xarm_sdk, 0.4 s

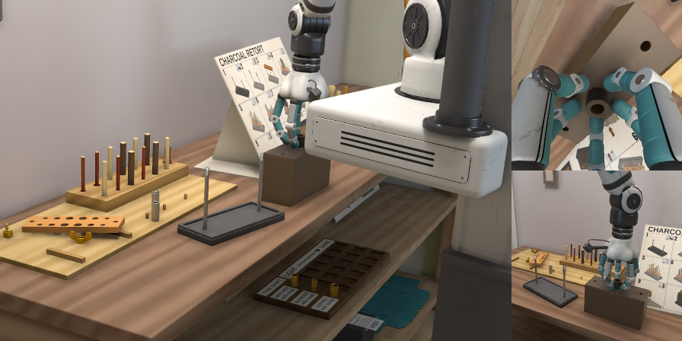R 501 -247 122, 0 0 -100, 100 -9 0, 39, tips 0 -27 146, 25 -8 146, 16 22 146, -17 22 146, -26 -8 146. Base. Camera -531 1188 580, 60 -75 -29, -77 -64 6
arm.set_servo_cartesian([500.6, -247.0, 121.6, 179.7, -0.1, 84.9])
arm.set_gripper_position(210)
arm.move_thumb(0.0, -27.1, 145.8)
arm.move_index(25.4, -8.4, 146.0)
arm.move_middle(15.9, 22.4, 146.3)
arm.move_ring(-16.8, 22.5, 146.3)
arm.move_little(-25.8, -8.0, 145.9)
base.move(0.0, 0.0, 0.0)

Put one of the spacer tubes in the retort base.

arm.set_servo_cartesian([500.7, -246.3, 133.3, 179.8, 0.0, 84.9])
arm.set_gripper_position(208)
arm.move_thumb(0.0, -27.4, 146.4)
arm.move_index(26.7, -9.0, 146.3)
arm.move_middle(15.9, 21.6, 146.3)
arm.move_ring(-15.9, 22.6, 145.9)
arm.move_little(-25.4, -8.3, 146.3)
